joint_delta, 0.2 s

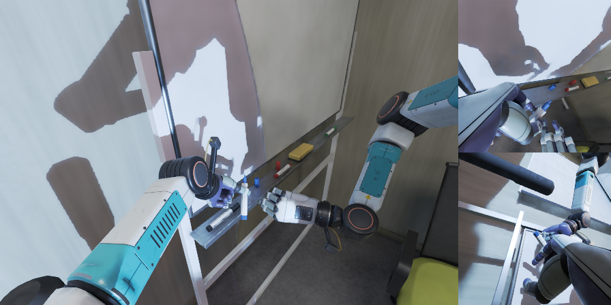R joints 52 52 -119 120 -67 -77 57, 414 -147 1005, 93 -28 -25, 35 87 35, 12, tips 15 25 122, 15 70 123, 6 36 86, -9 31 78, -18 32 70. L joints 55 31 -71 100 75 -53 77, 448 -89 1059, -48 -71 -51, -83 19 52, 0, tips 15 -38 121, 16 -63 122, 7 -32 70, -7 -28 64, -17 -30 57. Torso joints 570. Camera 149 247 1419, 64 -62 -47, -72 -69 -7

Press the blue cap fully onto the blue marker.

R543533516525604545425500t501500500i499500500m500500500r500500499l500500501 Lt502486494i502514496m500500500r500500499l500500501
